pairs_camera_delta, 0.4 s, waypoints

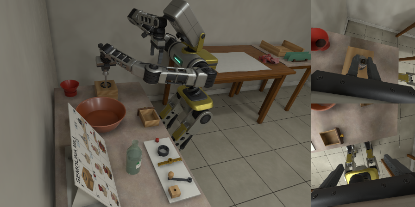R 1 -279 1347, -12 81 57, -37 -57 73, 110. L -312 -215 1377, -25 32 91, 94 -13 31, 21. Base. Camera 856, 12 -81 -57

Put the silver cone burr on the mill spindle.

R: position x=+0 y=+0 z=+0 | L: position x=-2 y=+21 z=+18 rotation rx=-1.9 ry=-0.4 rz=+1.0 grip=-21 | base forward=+0 left=+0 turn_left=+0.0
